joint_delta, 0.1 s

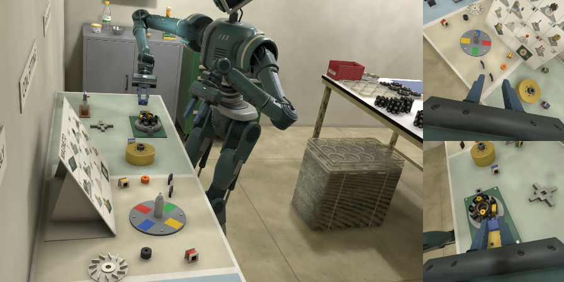R joints 94 65 -124 131 -128 25 25, 377 -129 958, 34 59 -73, 86 -51 -1, 21. L joints 28 58 -10 123 -134 96 44, 480 370 1093, 61 15 -78, 24 -97 1, 36. Torso joints 463. Base. Camera 1313 1437 1649, -60 -68 -42, -78 61 14

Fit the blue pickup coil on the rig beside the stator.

R478489480479578456348479 L504500500500502503500500 T498 B500500500
